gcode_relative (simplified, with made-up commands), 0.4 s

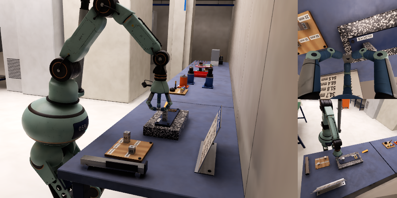R 457 41 937, 0 0 -100, 71 70 -1, 25, tips 0 -21 132, 18 10 133, -17 10 133. Base. Camera 731 -1112 1298, -26 93 -25, 96 28 4

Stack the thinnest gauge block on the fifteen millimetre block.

G91 G1 X15.4 Y54.5 Z19.1 A0.0 B0.0 C0.0 S10.0
M100 (thumb) 0.0 -1.0 1.0
M100 (index) 1.2 -0.4 0.0
M100 (middle) -1.8 0.6 0.7
